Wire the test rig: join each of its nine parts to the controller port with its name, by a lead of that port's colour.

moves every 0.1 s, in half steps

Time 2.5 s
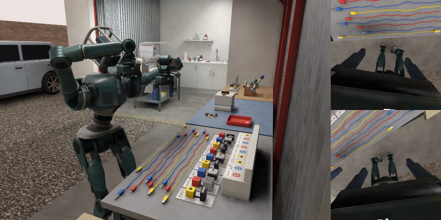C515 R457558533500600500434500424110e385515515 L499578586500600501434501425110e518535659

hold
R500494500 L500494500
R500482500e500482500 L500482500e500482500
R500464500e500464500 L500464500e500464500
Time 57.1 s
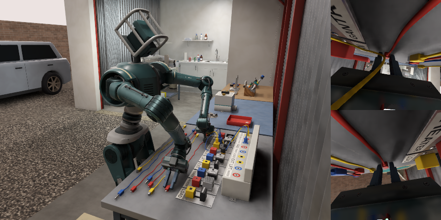C515 R503646466468562428591500459021e494558461 L571647619529562573407500537021e567564635

hold
R500500500500500500479 L500500500500500500479
hold
hold
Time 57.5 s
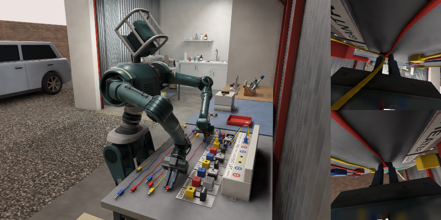C515 R503646466468562428591500459014e494558461 L571647619529562573407500537014e567564635

hold
hold
hold
R509474500 L500478496
R519446503 L502454490498500501500
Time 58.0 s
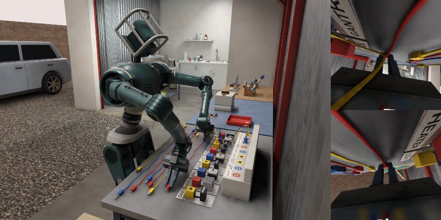C515 R504643466468562428591500459014e494557461 L571644618529562573407500537014e567563635

R534424509505502496500 L508442488487496499500
R548416514510506489500 L510442489476490500500
R559420520516510482500 L509450490470488500500
R566428526521512478500 L509460492467488499500
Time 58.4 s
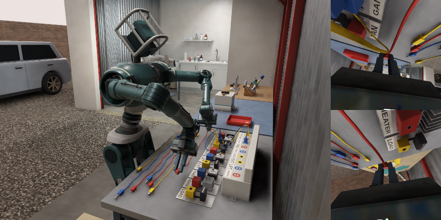C515 R513628469470569434589496455014e491545458 L573634616525572565405505531014e566554645

R569442529524514476500 L508468492467488499500
R573450531526514474500e489468496 L510468493467488499500e476472561
R575456532526514474500e493474499 L512468493465488500500e476474561
R575460532526514474500e499482503 L512470493465488500500
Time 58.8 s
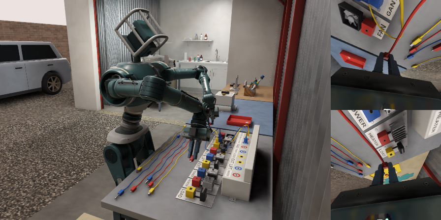C515 R528616475479584451583489445014e489538457 L575627614520586547403512521014e561548658

R576464534526514474500 L514470492467488499500
R577464536526512474500 L516470491467488499500
R576468539526514474500 L516470491467488499500
R577470541526514474500 L516472493465488500500
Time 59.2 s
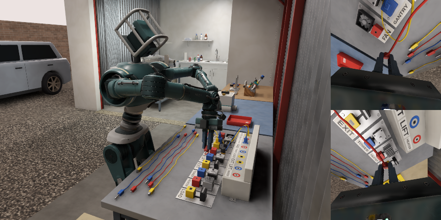C515 R547608484494596471572484433014e490537458 L578619612516596523401515507014e554547670

R577472541526514474500 L518472492465488500500
R577474545527514471500e510500509 L520474491467488499500
R575478548527514471500 L522476490467488499500
R576480550526514474500 L522476490465488500500
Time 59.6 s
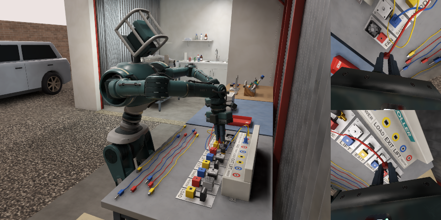C515 R563603493512599489561484423014e493538460 L583614610515599500401515494014e546547678

R571484552526514474500 L524478490465488500500
R572486556526514474500 L526482491467488499500
R571492558526514474500e521516517 L527494488467488499500
R569496562526514474500e518516516 L527506488467488499500
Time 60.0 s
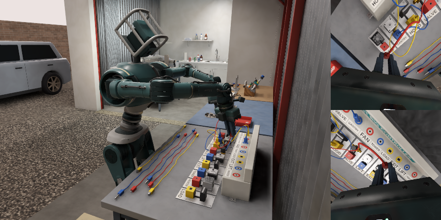C515 R577600503528596503551488415014e497541464 L587611608516597479402512483014e540548684

R565500563525514472500e518520516 L523518492467488499500
R563504564525514472500e521528519 L515526495465488500500
R565514568526512474500e524532524 L509532496465488500500
R565526568526512474500 L507536497467488499500
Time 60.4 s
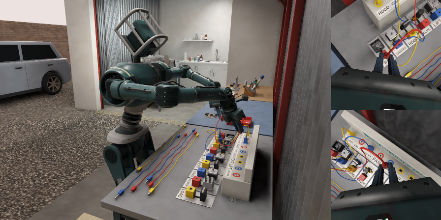C515 R593602519549585518540496408014e502546468 L591617606519587455405505471014e535550688

R559550559520510480500 L506546499469488498500
R548566549513508485500 L506552499471490499500
R528572529 L502554499482494499500e507502495
R509564511 L502550499
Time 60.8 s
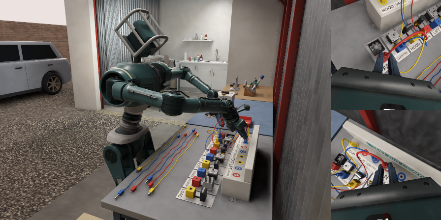C515 R602615527558579522535500406014e507556476 L592628606522579442407500464014e533552689

R500536500 L500530500
L500514500
R499500498
hold
hold
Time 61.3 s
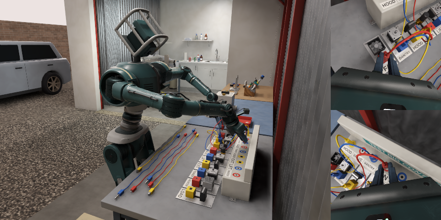C515 R601618527558579522535500406014e508559477 L592631606522579443407500464014e535553688

hold
R500508500 L499506498
R501514502 L499514498
R501518502 L501518497
R501516502 L502516499
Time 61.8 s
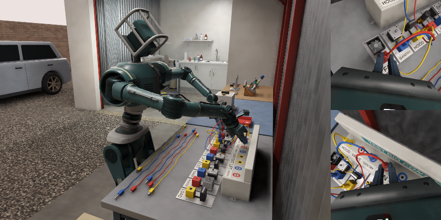C515 R601621527557579522535500406014e508560477 L592633606522579443406500465014e536553687

R500514500 L500514500
R500512500 L498512501
R500512500 L500512500
R499514498 L500514500
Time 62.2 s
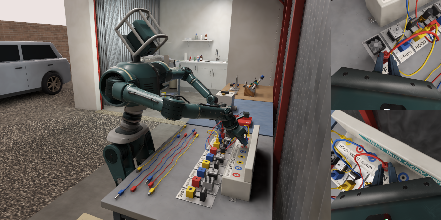C515 R601623527558579522535500406014e508562478 L592636606522579442406500465014e537554686

hold
hold
hold
R500520500 L500518500
R500530500 L500526500
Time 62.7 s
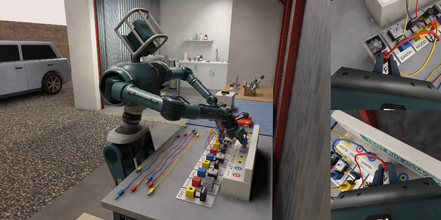C515 R601623527558578522535500406014e508562478 L592636606523578442407501464014e537554686

R500536500 L500532500
R500542500 L500538500
R500540500 L500534500
R500532500 L500530500
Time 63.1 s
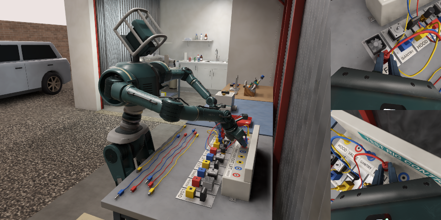C515 R601625527560577522535500406014e508564478 L592638606524577441407501464014e538555685

R500516500 L498516501
R500500500 L498500501
R500496500 L498496501
hold
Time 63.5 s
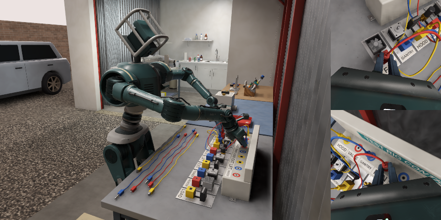C515 R602625527557579522535500406014e508563478 L592638606522579442406500465014e537555686

hold
R499496498500500500510 L498496501500500500510
hold
hold
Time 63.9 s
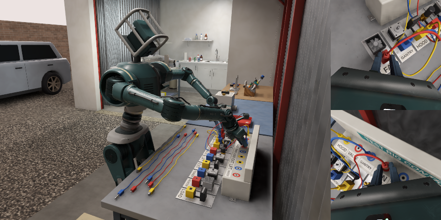C515 R602625527557579522535500406020e508563478 L592637606522579443407500464023e537554686

L502498499
R497498499 L501496502
R487482495 L497482512
R471462489e484472468 L489466525503500501500
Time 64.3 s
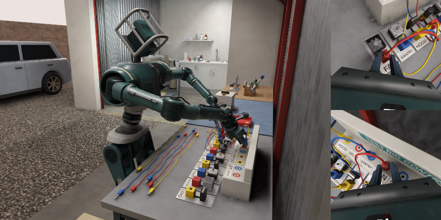C515 R601624527557579522535500406024e507562476 L592636606522579443407500465024e536554687

R449446479497498503500e469456450 L481450532509504500500
R432444469492496508500e463452446 L472446532517506499500
R421456460487492515500e463448451 L472454521526510500500
R420474457481490521500e469454463 L473468508531512502500e493502503
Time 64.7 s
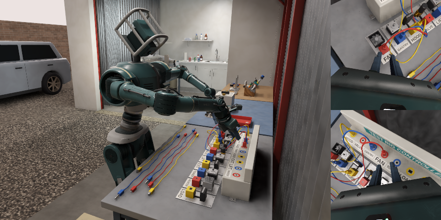C515 R587612521553583519538497408024e500552466 L587625613520585451405505469024e528551692

R422486458476488526500 L474478500533512501500e511496495
R428492460474488526500 L474480496533510501500
R428496460475488528500 L471484493533510501500
R430498459475486528500 L469486489533512501500
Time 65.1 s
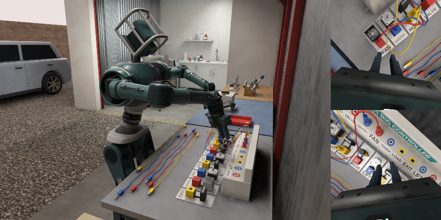C515 R573609513538592509546490412024e495544462 L582621613517594469403510477024e532551690

R430498461474486526500 L470488487532512499500
R430500461474488526500 L470492487532512499500
R430502461474488526500e495490498 L469496485533512501500e552490460
R430506459474488526500e492480497 L470498482535512500500
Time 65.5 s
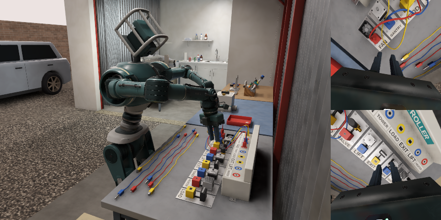C515 R556609504517598493558484420024e492540460 L575618610516598493402516491024e541550684

R431508458474488526500 L470502482535512500500
R434510459474488526500 L470506482533512501500
R433514462475488528500 L470508482533512501500
R433516462476488526500 L475510483532510499500
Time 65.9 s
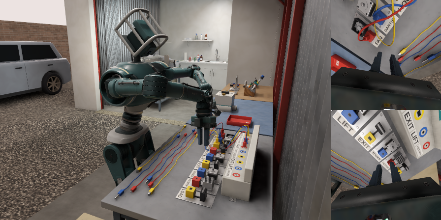C515 R544611497501597478567483427024e491537459 L569619607517598514402517502024e553548671

R432518460476488526500 L474512481532512499500
R435520461476488526500e501496502 L474514481533512501500
R436524463474488526500 L475516483533510501500
R436526463474488526500 L478518484533510501500
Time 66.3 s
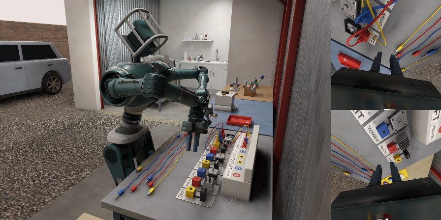C515 R527615488484590458577485438024e491536459 L563622603521590538403516516024e563550653

R436528463474488526500 L478520484533512501500e532508408
R436528463476488526500 L475522487533512501500e525504408
R436530465476488524500 L476522491532512499500e518504407
R437532466476486524500 L476526495532512499500e512512412
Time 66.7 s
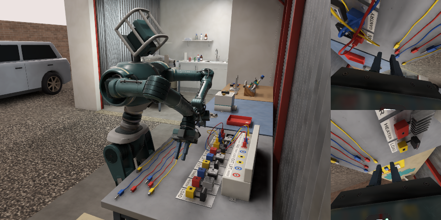C515 R514621480473576441585490448024e493539460 L558626600525578557405511528024e568551633

R435536467476486526500 L477528497533512501500e506512410
R434540468476488526500 L478528501531510502500e499514413
R430550470480492520500 L479530507530510500500e495526428
R432554473485494515500 L478536514528510499500e490542443
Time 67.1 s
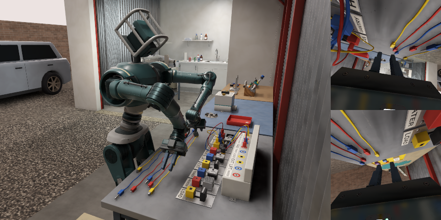C515 R499630473467560427590498457024e496547462 L553632600531563571407504537024e568555615

R444552483492496508500 L478540520520506500500e492540466
R461544491497498503500 L483538521509504500500e494532485
R479526498 L489524516503502501500
L494510507
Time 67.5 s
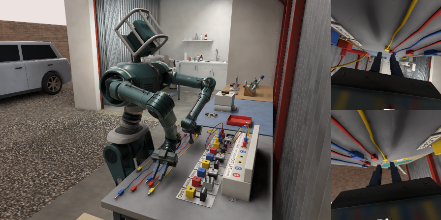C515 R490639471466556425591500458024e495555462 L550640604534556576409500541024e567562611

hold
R500500500
hold
hold
R497502493500500500496 L503502507500500500497
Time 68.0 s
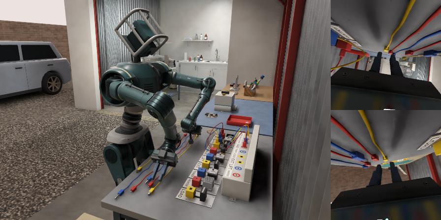C515 R490639471466556425591500458023e495555462 L549640604534556576409500541024e567562611

R492506482 L507506516
R488510473 L511512526
R486516469e477510482 L512516532
R487520471e471520480 L512520532
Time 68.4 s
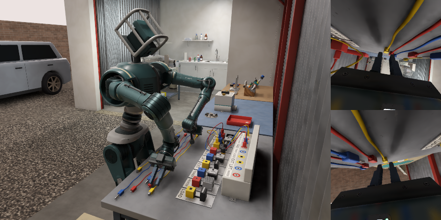C515 R488641466466556425591500458020e492555459 L552642609534556576409500541021e567562615

R489524474e475520483 L510522524
R493522479e482516488 L508520518
R494518487e486518493 L506518513
R498508495e489512494 L502510505
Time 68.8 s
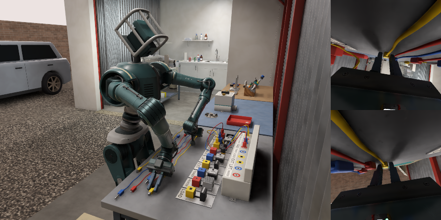C515 R486646462466556425591500458020e488559456 L554647614534556576409500541021e567564618

R499502498
hold
R500500500500498500480 L500500500500500500479
hold
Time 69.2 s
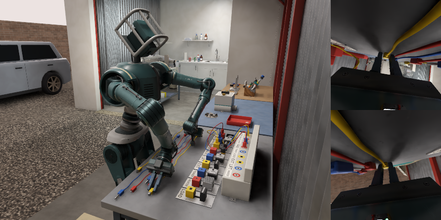C515 R486646461466556424591500459015e487560456 L553647614534556576409500541021e567564618

hold
hold
hold
hold
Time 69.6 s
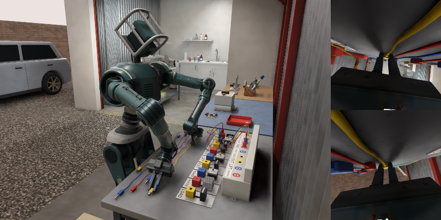C515 R486646461466556424591500459014e487560456 L553647614534556576409500541015e567564618

hold
hold
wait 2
R509476500 L504474494
R522448499 L509446485
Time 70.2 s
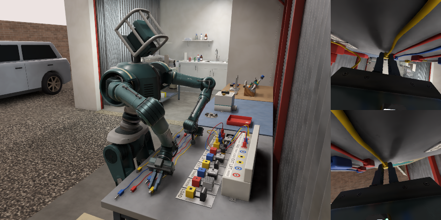C515 R487643461466556424591500459014e487558456 L554643613534556576409500541014e567563618

R537426499507502497500 L518422472493500503500
R551416497515500494500 L525412463487500506500
R563418494524500490500 L532412449478500510500
R570428491529500487500 L535422441469500514500
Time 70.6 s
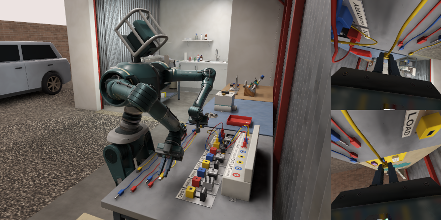C515 R498626460470568433591500459014e481545451 L560625604530567568409500541014e569549623

R575440491535500485500e451444482 L538432433464500513500
R577448490535500485500 L540442432464500513500
R581450491537500484500 L544446426463500516500e492460527
R581456491537500484500 L541452425463502516500
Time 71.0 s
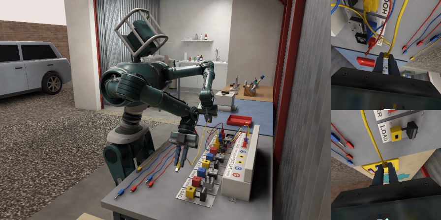C515 R515615458478586453591500458014e471535448 L568613589521585548409500541014e568538631

R585460489537498484500 L539456420463502514500
R586462491537500484500 L535462415463500514500
R586464497535500485500 L524470411463500516500
R587466503534500483500e518498507 L514476407463500516500
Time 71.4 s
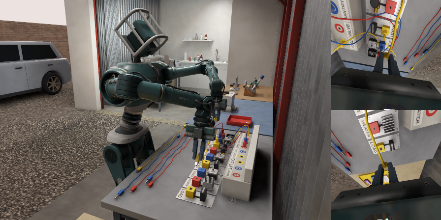C515 R531608457488596474591501458014e469534448 L574606573512596526409500541014e567536632

R587470510534500483500e526500510 L502484405463500514500
R586474517535500485500e532508512 L491492406464500513500
R586478528537498484500e537514514 L480500404463500514500
R585482535537498484500e538518516 L472506405463500516500
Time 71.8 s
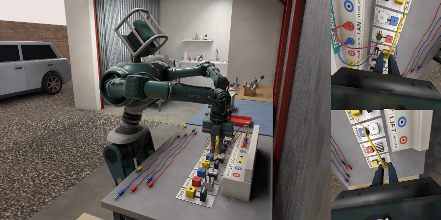C515 R549602460499600500591501459014e476536450 L572604552500600500409500541014e568540627

R582486543536500482500e540522517 L462514409463500516500
R576492550534502483500e538524518 L458520414463500516500
R571496558537500484500e539530520 L456524414461500515500
R569502564537500484500e537536521 L455528417463500514500
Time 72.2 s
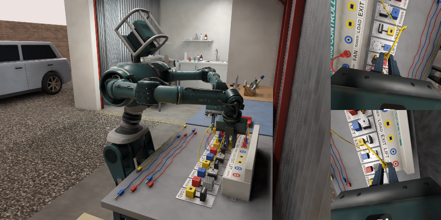C515 R568600472513595529591500459014e485541454 L562608531487595470409500541014e569548623

R569514568537500484500e539542524 L452538416463500516500
R566526567533500486500e539546529 L456546419467500514500
R559548559527500488500e543552534 L461564430474500511500
R549566546518500492500 L469576444481500506500
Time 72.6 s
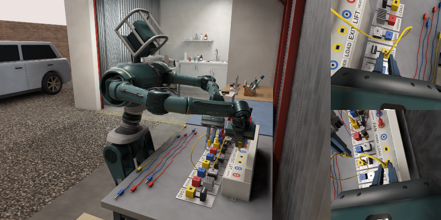C515 R582608485522584549591501459014e494551461 L552619515478585451409500541014e568560618

R529570527508502494500 L482576469e490546476
R510558509 L493562490496500502500e492530486
R500534500 L499538498
hold
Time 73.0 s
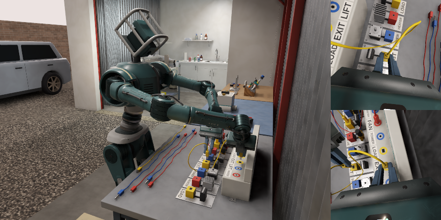C515 R584618487524583551591500458014e498558464 L551630512477583449409500541014e566568615

R500500500
hold
hold
R498506501 L498506501
R497512503 L496512500
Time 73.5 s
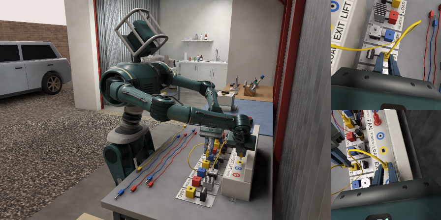C515 R584619487523583551591500459014e498558464 L551631512477583449409500541014e566568614

R497516503 L496516500
R499514503 L498514501
R498514501 L498514501
R500512500 L498512501
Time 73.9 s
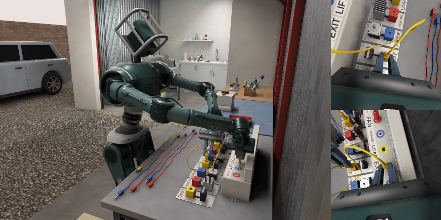C515 R583622487523583551591500459014e497560465 L550634512477583449409500541014e565570614

R500512500 L500514500
R500512500 L500514500
R500510500
L501508502502500499500
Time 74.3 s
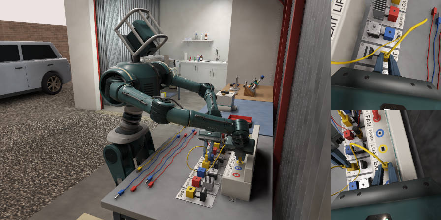C515 R584623487524583551591499458014e498561465 L550635512477582448409500541014e565571614

hold
hold
R500518500 L503516501
R500530500 L503526501
R500538500 L503534501
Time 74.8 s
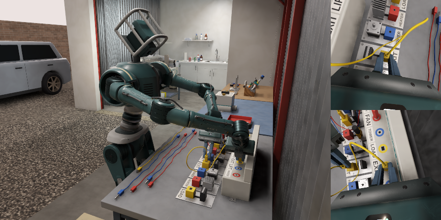C515 R584624487524582551591499458014e498562465 L550636512477582448409500541014e565572614

R500542500 L503542501
R500542500 L503540501
R500532500 L501532502
R500514500 L503516501
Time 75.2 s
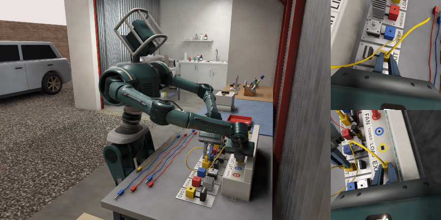C515 R584625487525582551591499458014e498563466 L550637512477582447409501541014e564573614

R500498500 L501500502
R498494501 L501496502
hold
hold
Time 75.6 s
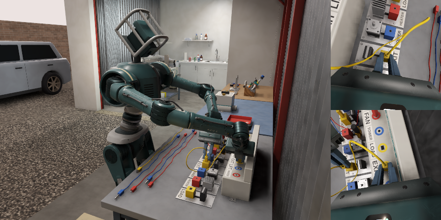C515 R584625487524583551591500458014e498562465 L550637512477583449409500541014e565572614

R499494498500498500510 L503496501502500499510
hold
hold
hold
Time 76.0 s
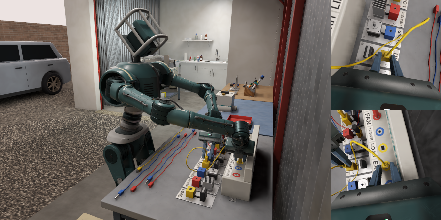C515 R583624487523583551591499459024e498562465 L550637512477583449409500541024e565572614

R499498498 L501498502
R495482489 L504480514
R488460477 L510458528e511470530
R470442465495500502500e471456465 L515440548504500498500
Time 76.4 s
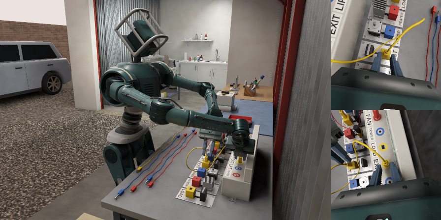C515 R582620485523583551591499459024e496560463 L551632515477583449409500541024e566569617

R449438468490500507500 L514436568509500496500
R432452480480500509500 L507450582520500491500
R421472495471500513500 L503466591527500488500
R419486505467500514500 L499480592534500487500
